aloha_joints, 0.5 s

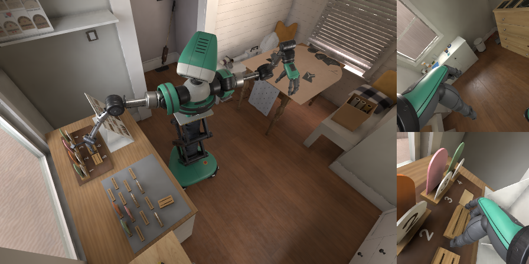R joints 20 104 -112 68 120 -37 127, -132 -776 45, 2 -9 -100, -99 -17 0, 61, tips 15 -5 125, 16 98 126, 6 45 62, -10 43 56, -22 42 51. L joints 123 76 -59 100 93 -115 23, 343 392 591, 0 0 -100, -100 0 0, 96, tips 15 12 123, 21 -106 124, 4 -106 125, -13 -107 122, -28 -104 102. Torso joints 342. Base. Camera 877 -486 1268, -52 32 -79, 45 89 6
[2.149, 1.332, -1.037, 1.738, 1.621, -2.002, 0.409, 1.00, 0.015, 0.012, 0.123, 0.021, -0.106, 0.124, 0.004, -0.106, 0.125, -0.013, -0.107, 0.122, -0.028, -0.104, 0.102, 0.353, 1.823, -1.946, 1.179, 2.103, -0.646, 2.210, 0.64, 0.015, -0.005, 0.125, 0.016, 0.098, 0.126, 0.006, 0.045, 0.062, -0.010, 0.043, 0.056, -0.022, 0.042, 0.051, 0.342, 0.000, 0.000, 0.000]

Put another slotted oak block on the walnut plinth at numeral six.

[2.149, 1.333, -1.037, 1.738, 1.621, -2.002, 0.409, 1.00, 0.015, 0.012, 0.123, 0.021, -0.106, 0.124, 0.004, -0.106, 0.125, -0.013, -0.107, 0.122, -0.028, -0.104, 0.102, 0.353, 1.804, -1.969, 1.171, 2.120, -0.624, 2.208, 0.48, 0.016, 0.019, 0.127, 0.016, 0.076, 0.128, 0.006, 0.045, 0.062, -0.010, 0.042, 0.056, -0.021, 0.042, 0.050, 0.342, 0.000, 0.000, 0.000]
